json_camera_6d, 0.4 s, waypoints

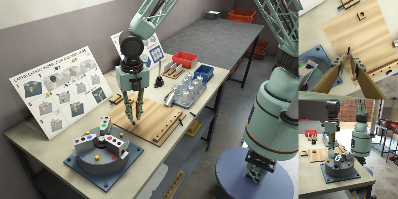R -68 72 975, -1 81 58, 93 -20 29, 22. Base. Camera 701, 1 -81 -58
{"arm": {"position": [-0.068, 0.072, 0.975], "rotation": [-0.357, -0.546, 0.758, 0.934, -0.204, 0.292], "gripper": 0.022}, "base": [0.000, 0.000, 0.000]}

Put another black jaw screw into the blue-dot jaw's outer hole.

{"arm": {"position": [-0.069, 0.103, 0.997], "rotation": [-0.344, -0.549, 0.762, 0.939, -0.196, 0.282], "gripper": 0.022}, "base": [0.000, 0.000, 0.000]}
